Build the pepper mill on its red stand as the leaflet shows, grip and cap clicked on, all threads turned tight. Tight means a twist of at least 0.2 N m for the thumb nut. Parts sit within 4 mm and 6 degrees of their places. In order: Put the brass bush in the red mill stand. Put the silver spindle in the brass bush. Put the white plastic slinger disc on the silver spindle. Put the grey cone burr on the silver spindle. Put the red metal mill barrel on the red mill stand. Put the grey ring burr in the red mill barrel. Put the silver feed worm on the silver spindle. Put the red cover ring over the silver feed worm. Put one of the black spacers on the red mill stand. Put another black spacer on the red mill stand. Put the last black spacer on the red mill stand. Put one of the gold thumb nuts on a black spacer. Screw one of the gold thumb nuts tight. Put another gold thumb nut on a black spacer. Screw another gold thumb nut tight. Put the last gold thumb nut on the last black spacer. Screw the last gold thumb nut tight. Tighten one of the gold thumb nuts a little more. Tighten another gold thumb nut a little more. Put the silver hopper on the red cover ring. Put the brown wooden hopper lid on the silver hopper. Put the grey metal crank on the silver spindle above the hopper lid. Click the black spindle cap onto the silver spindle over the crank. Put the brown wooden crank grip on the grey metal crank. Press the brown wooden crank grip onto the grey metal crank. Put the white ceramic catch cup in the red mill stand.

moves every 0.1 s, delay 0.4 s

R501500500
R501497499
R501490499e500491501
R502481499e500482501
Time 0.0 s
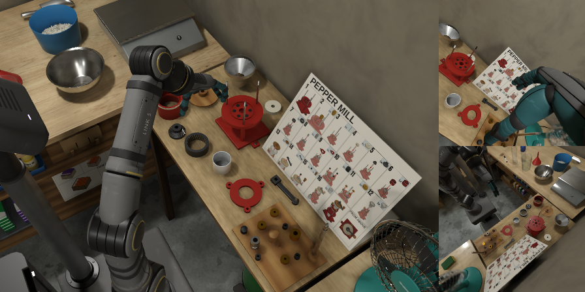C555 R494690412500600500587500550081t513490603i518589604m503590605e457687333

R502474500e500475501
R501473500e500473500
R501477500e500474498
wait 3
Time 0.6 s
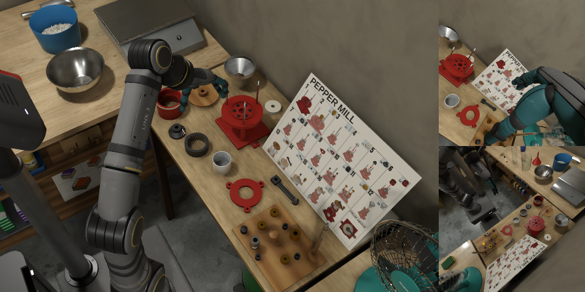C555 R494685412500600500587500550081t513490603i518589604m503590605e457682333

hold
hold
B501506501
B502517501
B502529502
R499500504 B503540504
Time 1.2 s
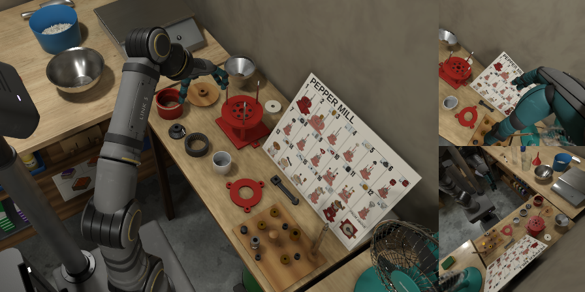C555 R494680412500600500587500550081t513490603i518589604m503590605e457676333

B505549505
B505556505
B505561505
B506564505
B506565506
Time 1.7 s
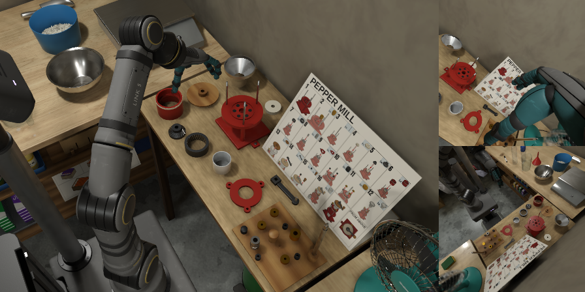C555 R488679422500600500586500551081t513490603i518589604m503590605e452676343

B506563506
B505559505
B505553504
B504544504
B503534503
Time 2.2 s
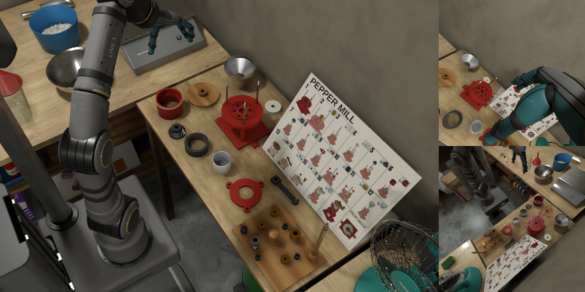C555 R472679454500600500585500552081t513490603i518589604m503590605e438676374

B502522502
B501510501
hold
hold
hold
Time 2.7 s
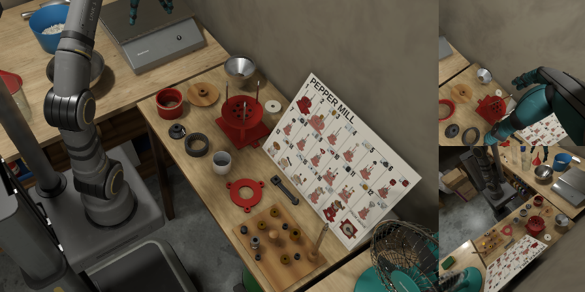C555 R458680479500600500584500554081t513490603i518589604m503590605e426676397

hold
hold
hold
R509502497498501503500t500504501i500496501m500496500
R519506493496502506500t500510501i500490501m500490500
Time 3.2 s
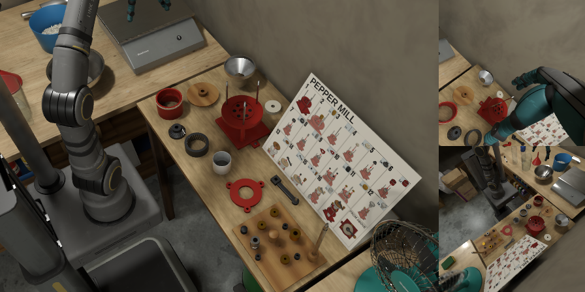C555 R457679480500600500584500554081t513490603i518589604m503590605e425676400

R533512487495504508500t500511501i500488501m500488500
R544518481496506508500t500513500i500488500m500488500
R551523475497507507500t500511500i500489500m500488500
R554527470498508506500t500503500i500499500m500499500
R555529467498508505500t501517499i500490499m500493499
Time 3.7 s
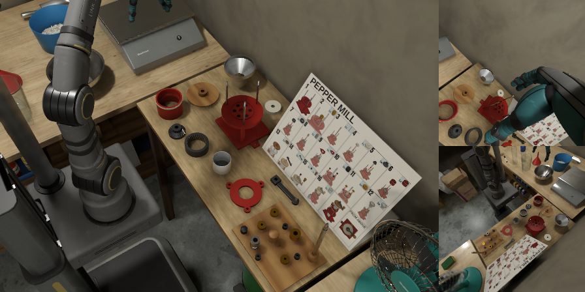C555 R458680480499600499584502554081t513492604i518586605m503587605e425676401

R554531465498508503500t500504500i500497500m500496500
R553532463498508502500t500511499i500493500m500495500
R551533462499508502500t499497500i500501500
R550534460499508502500
R548534460500507501500t500495500
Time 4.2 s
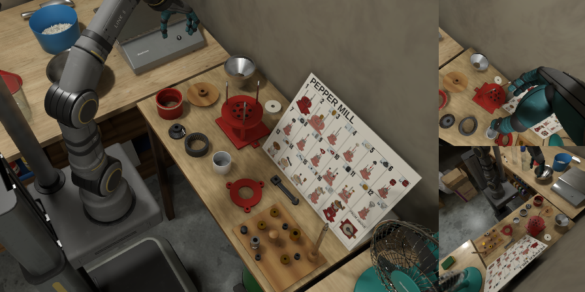C555 R478689470487599494588514545050t513509605i518571606m503573605e426676399

R546535459500507501500
R545536458500507501500
R544537457500508500500
R542537456500508500500
R541537455500508499500
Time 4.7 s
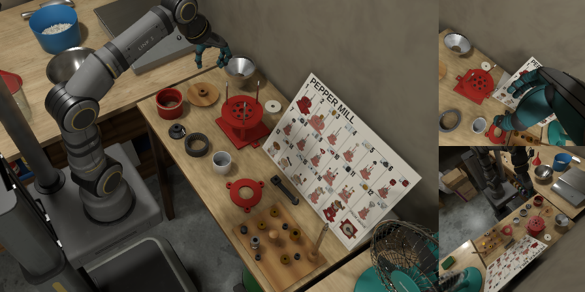C555 R499703455483598494592518535043t512512604i518567605m503568605e427676397

R540538454500507499500
R538538454499507499500
R537539453499507499500
R536539453500507499500
R534540452500507498500
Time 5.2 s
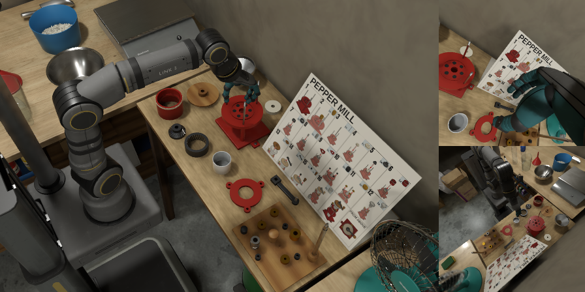C555 R515716440482598496595519526044t513511604i518568605m503568605e430676399

R533541452500507498500
R531541451500507498500
R530541451500507497500
R529541451500507497500
R528542451500506497500
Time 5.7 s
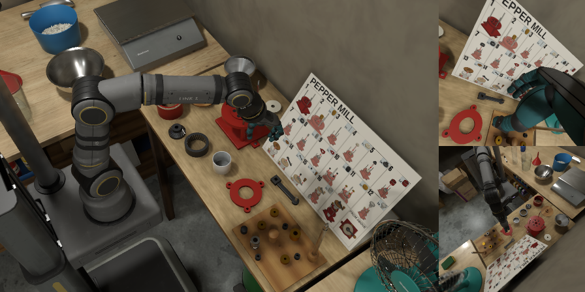C555 R530732421482598497597518516044t513511604i518568605m503568605e438677403

R526543450500506496500
R524544450500506495500
R522545451500506495500
R520545453499506494500
R517543457499505493500
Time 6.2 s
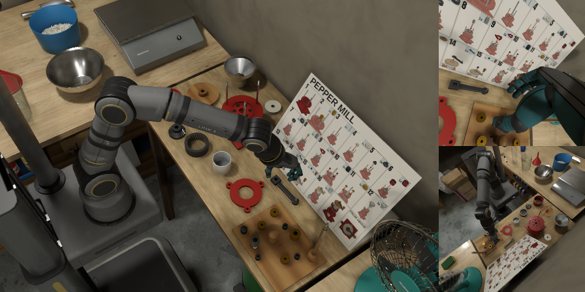C555 R544751400485599500599515506044t513511604i518568605m503568605e451681406

R513540465499504492500
R509534474500503491500
R505523484500502493500
hold
hold
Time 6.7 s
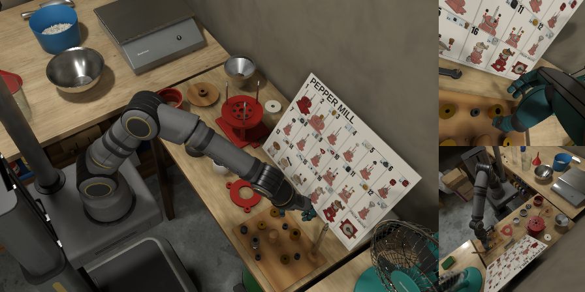C555 R554769380492600500600508498044t513511604i518568605m503568605e464689401

hold
hold
hold
R500509505
R499518509e506505502
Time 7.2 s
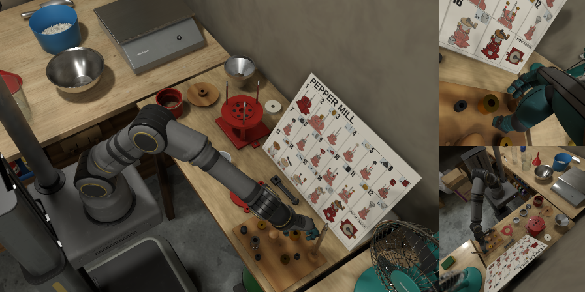C555 R556778373500600500600500495044t513511604i518568605m503568605e467691395

R499523511
R500521510
R500514507
hold
hold
hold
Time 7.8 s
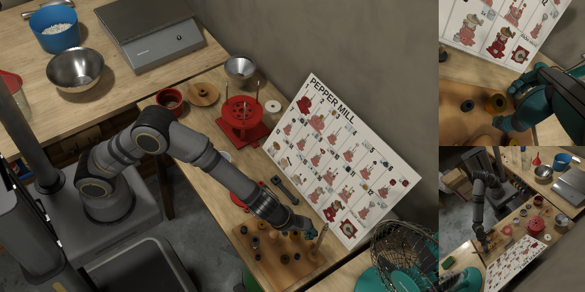C555 R556782375500600500600500495044t513511604i518568605m503568605e469692395

hold
Rt500503500i500497500m500497500
Rt500505500i500495500m500495500
Rt500505500i500495500m500495500
Rt500505500i500495500m500495500
Rt500504500i500495500m500495500
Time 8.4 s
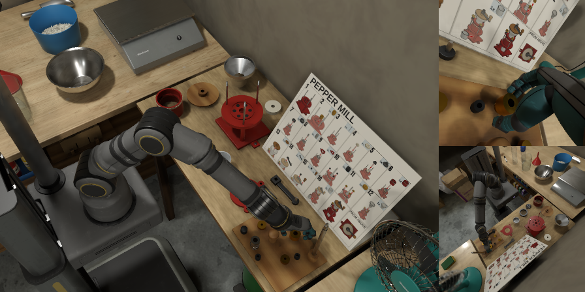C555 R556786377500600500600500495044t513511604i518568605m503568605e470693395

Rt500504500i500495500m500495500
Rt500504500i500495500m500495500
Rt500504500i500495500m500495500
Rt500504500i500499500m500495500
Rt500503499i500498499m500499499
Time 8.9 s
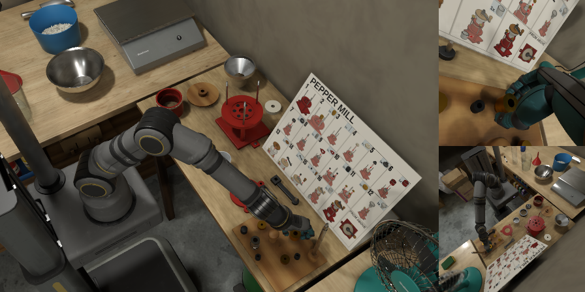C555 R556786377500600500600500495030t513518604i518560605m504560605e470693395

Rt500509498i500494498m500498499
Rt501515496i500490497m500496498
R500498500t501516496i499490497m500495498
R500491502501499500500t501516496i499490497m500494498
R501483506t501510498i499493499m500495499
R501480518503498500500
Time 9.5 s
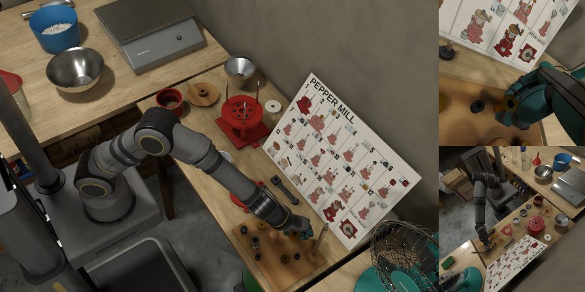C555 R556786377500600500600500495025t513519604i518557605m503556605e470693395

R500480531504497500500
R499480546504495500500t500512497i500492498m501495498
R497479556503494500500t500514496i500491497
R495478562503494500500t500516496i499490497m501494498
R493477564502494500500
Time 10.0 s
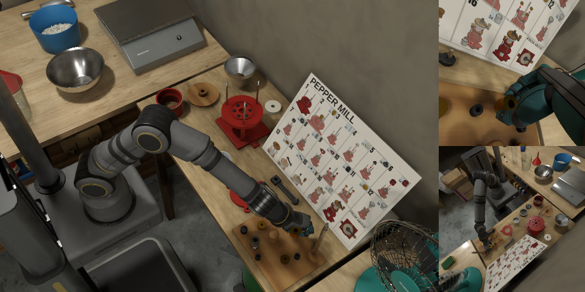C555 R556783379500600501600500496022t513521604i518555605m503556606e468692396

R491475563502494500500i499491497
R490473563501494500500
R488471562501494500500
R486469561501494500500
R484468560501494500500
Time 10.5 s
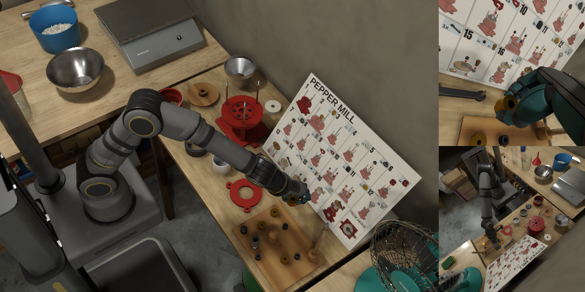C555 R555774401500600506600500504022t513521604i518555605m504556605e462688404

R483467559501493500500
R481466558500493500500
R479465557500494500500
R477465556500494500500
R475466555500494500500
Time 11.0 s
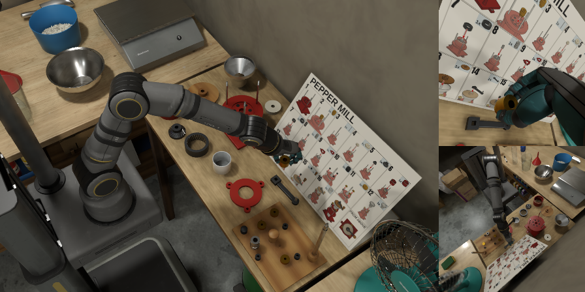C555 R549763426500600507599499512021t513521604i518555605m504556606e453684412

R473467554499493500500
R470469554498493500500
R467477554498493500500
R464488552497493500500
R467510545497494500500e488501512
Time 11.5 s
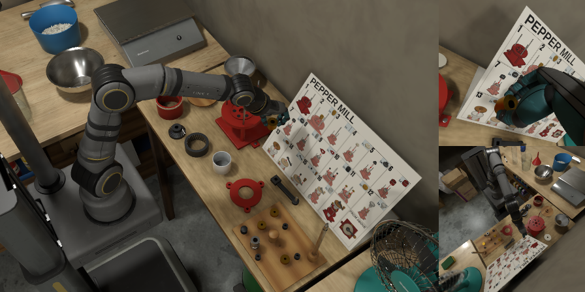C555 R541750447499600507598499520022t513521604i518555605m504556606e444681416

R472531535496495499500
R481545522497496499500
R489549512
R495543504499499500500
R498535501499499500500
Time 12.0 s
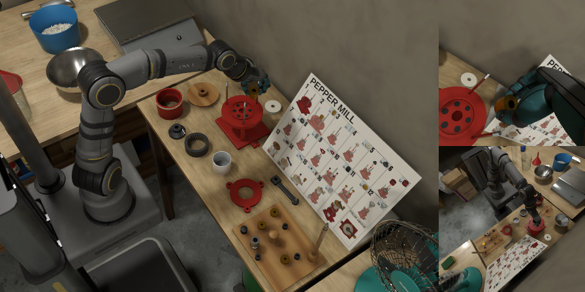C555 R527741471499600504595500531022t513521604i518555605m504556606e438680418

R499522500t502515495m500494497
hold
hold
R501501499
R501500499
